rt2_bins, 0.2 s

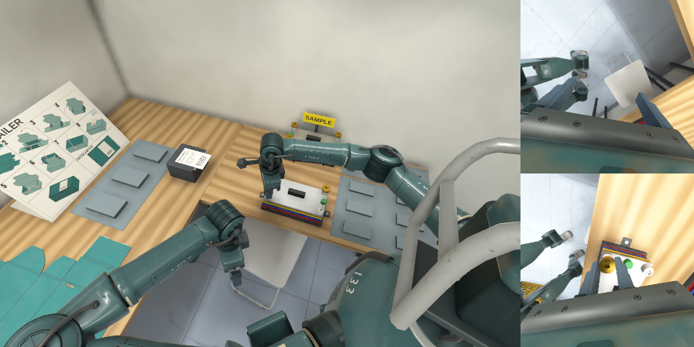R 512 29 948, 0 0 -100, 97 -23 0, 27. L 320 220 998, 0 0 -100, 100 -10 0, 110. Base. Camera 66 263 1654, 58 -26 -77, -39 -92 2

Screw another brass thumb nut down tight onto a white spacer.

0 128 128 128 130 128 168 167 128 128 128 128 128 128 0 128 128 128
